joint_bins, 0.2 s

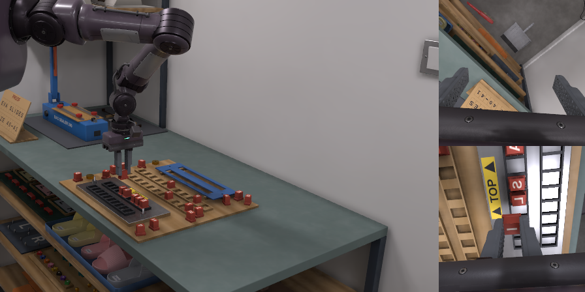R joints 24 91 -65 127 -55 -23 73, 254 -351 91, 0 -1 -100, -72 69 -1, 19. L joints -28 130 31 111 -72 30 136, 442 320 364, 0 0 -100, 0 100 0, 110. Torso joints 885. Base. Camera -1256 -801 683, 95 10 -31, 13 -99 5

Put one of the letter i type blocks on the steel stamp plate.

124 122 124 127 133 120 127 0 128 128 128 128 128 128 128 255 128 128 128 128
